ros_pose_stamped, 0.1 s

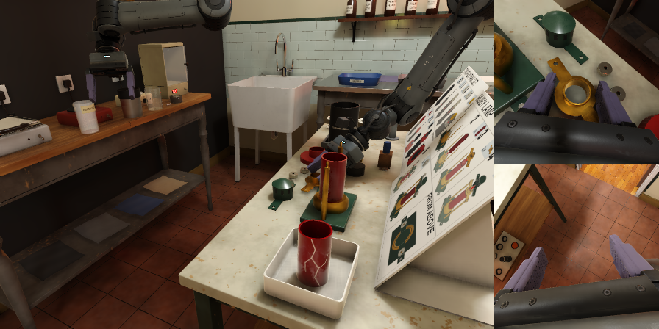R 455 -475 251, 44 36 -82, 64 -77 0, 94. L 275 76 30, 51 -61 -60, -77 -64 0, 60. Base. Camera 1062 279 415, -80 -44 -40, -46 89 -4
right_pose: {position: {x: 0.4549, y: -0.4745, z: 0.2506}, orientation: {x: -0.897, y: -0.325, z: -0.281, w: 0.102}}
right_gripper: {position: 0.0940}
left_pose: {position: {x: 0.2747, y: 0.0758, z: 0.0299}, orientation: {x: 0.810, y: -0.378, z: 0.406, w: 0.188}}
left_gripper: {position: 0.0604}
base: {forward: 0.0000, left: 0.0000, turn_left: 0.000}

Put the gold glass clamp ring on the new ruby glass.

left_pose: {position: {x: 0.2754, y: 0.0753, z: 0.0288}, orientation: {x: 0.811, y: -0.378, z: 0.405, w: 0.188}}
base: {forward: 0.0001, left: 0.0001, turn_left: 0.000}
